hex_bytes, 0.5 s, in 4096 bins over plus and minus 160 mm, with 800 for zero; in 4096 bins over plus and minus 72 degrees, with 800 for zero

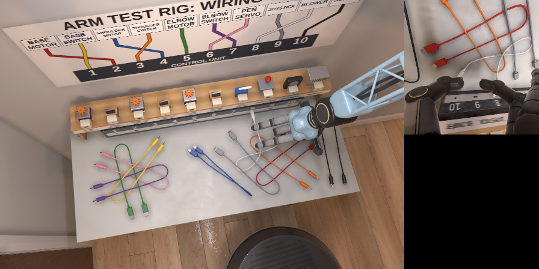R 304 1080 346, -18 98 10, -96 -16 -21, 31, tips 0 -28 158, 30 124 157, 0 26 160, -30 124 157. Base. Camera 1157, 0 96 30, 100 0 0

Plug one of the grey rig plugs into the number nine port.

715CA781F80C80A58BCC9800800800800800800800800800800800800800800800
